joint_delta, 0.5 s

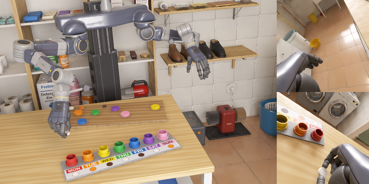R joints 66 97 -103 83 67 -56 61, 565 -441 48, -1 0 -100, 85 -53 -1, 9, tips 18 28 106, 18 61 108, 7 45 63, -10 42 56, -21 41 51. L joints 71 75 -70 116 61 -85 37, 463 278 112, 0 0 -100, -100 1 0, 96, tips 15 12 123, 21 -106 124, 4 -106 125, -13 -107 122, -28 -104 102. Torso joints 541. Base. Camera 1666 -649 691, -82 41 -40, 47 88 -7

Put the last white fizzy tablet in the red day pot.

R335429562158625556153491t499502498i501492496m500500500r500500500l500500500 L501501501501501499500500
